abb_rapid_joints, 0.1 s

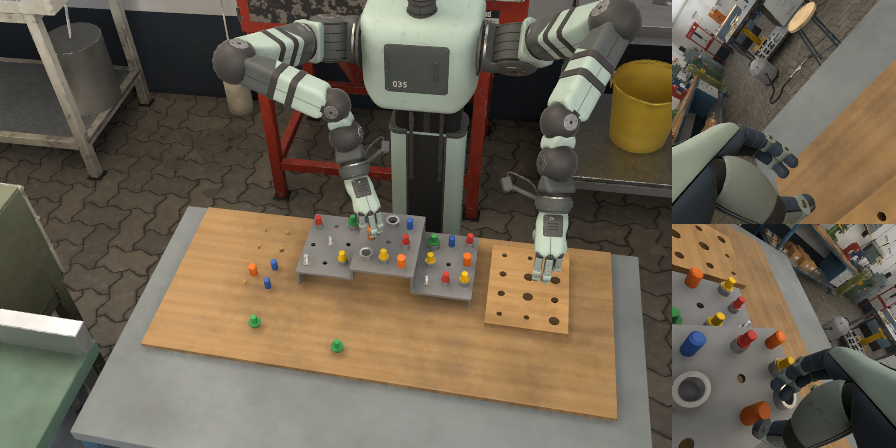R joints 112 31 69 126 53 23 -30, 444 -47 984, 0 1 -100, 87 50 0, 29, tips 12 18 105, 20 60 106, 5 60 106, -8 34 53. L joints 142 37 24 101 34 -1 -28, 572 301 1053, 0 -1 -100, -100 -9 0, 26, tips 12 -19 104, 20 -58 105, 5 -59 105, -8 -34 55. Torso joints 773. Base. Camera 1514 213 2103, -67 -21 -71, -23 97 -7
T_ROB_R: MoveAbsJ [111.6,31.3,68.6,125.5,53.1,23.5,-29.9], vmax, fine, tool0;
T_ROB_R: g_MoveTo 29.2;
T_ROB_R: Set_thumb [12.0,18.5,105.0];
T_ROB_R: Set_index [20.0,60.4,105.9];
T_ROB_R: Set_middle [5.4,60.1,105.7];
T_ROB_R: Set_ring [-8.2,33.6,53.4];
T_ROB_L: MoveAbsJ [142.3,37.2,23.5,101.5,34.5,-0.9,-27.8], vmax, fine, tool0;
T_ROB_L: g_MoveTo 26.4;
T_ROB_L: Set_thumb [12.5,-19.5,104.5];
T_ROB_L: Set_index [19.9,-58.4,105.5];
T_ROB_L: Set_middle [5.0,-58.5,104.9];
T_ROB_L: Set_ring [-8.2,-34.0,55.3];
Set_torso [772.8];
Set_base [0.0,0.0,0.0];

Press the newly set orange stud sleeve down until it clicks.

T_ROB_R: MoveAbsJ [111.8,29.0,68.7,121.9,53.3,21.8,-30.6], vmax, fine, tool0;
T_ROB_R: g_MoveTo 30.1;
T_ROB_R: Set_thumb [12.1,18.4,105.0];
T_ROB_R: Set_index [19.6,60.4,105.9];
T_ROB_R: Set_ring [-8.2,33.6,54.9];
T_ROB_L: MoveAbsJ [142.2,37.2,23.5,101.4,34.4,-0.9,-27.8], vmax, fine, tool0;
T_ROB_L: g_MoveTo 26.5;
T_ROB_L: Set_thumb [12.6,-19.5,104.5];
T_ROB_L: Set_index [19.9,-59.0,105.4];
T_ROB_L: Set_middle [5.0,-57.9,104.9];
T_ROB_L: Set_ring [-8.2,-34.0,55.4];
Set_base [-0.1,0.0,0.0];
